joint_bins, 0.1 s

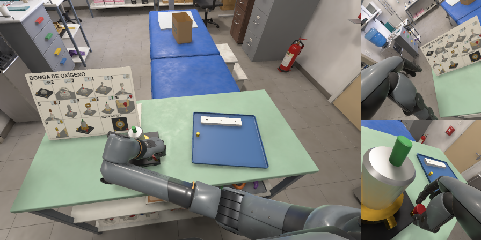R joints 25 -6 -58 80 -15 -115 116, 466 48 64, 0 0 -100, 52 -86 0, 12, tips 17 27 123, 25 66 124, 6 44 71, -13 41 63. L joints -23 71 63 142 82 -104 44, 360 425 454, -1 0 -100, -95 -30 1, 96, tips 17 13 122, 29 -106 123, 6 -107 125, -18 -107 121. Torso joints 769. Base. Head -8 50. Camera 129 -7 678, 63 -9 -77, -14 -99 0

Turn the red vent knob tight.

129 127 128 126 129 129 128 77 128 127 129 128 129 128 128 128 128 128 128 128 128 128 127 126 127 129 127 255 128 128 128 128 128 128 128 128 128 128 128 128 128 128 128 128 128 128
